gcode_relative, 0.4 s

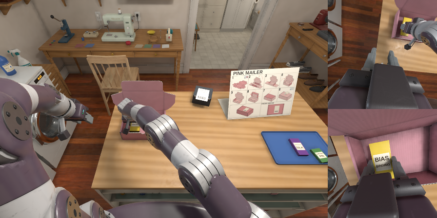R 586 164 926, 33 -1 -94, 0 -100 1, 52. L 427 319 1149, 40 -3 -92, -3 -100 2, 36. Base. Head 0 47. Camera 23 3 1650, 68 0 -73, 0 -100 0

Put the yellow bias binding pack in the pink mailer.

T1 G91 G1 X3.4 Y0.6 Z-34.9 A0.0 B0.0 C0.0 S42.3
T2 G91 G1 X0.2 Y-0.3 Z0.0
